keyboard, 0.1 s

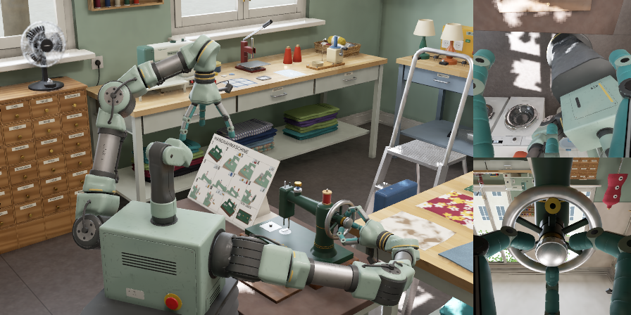R 354 934 1818, -62 1 78, -68 -50 -53, 45, tips 0 -31 132, 26 15 132, -26 15 133. L -92 598 1752, 0 100 0, 94 0 -34, 142, tips 0 82 147, 71 -41 147, -71 -41 147. Base. Camera 1150, 0 36 93, 100 0 0

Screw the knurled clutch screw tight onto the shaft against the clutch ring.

R> a1 f1 i8 l10
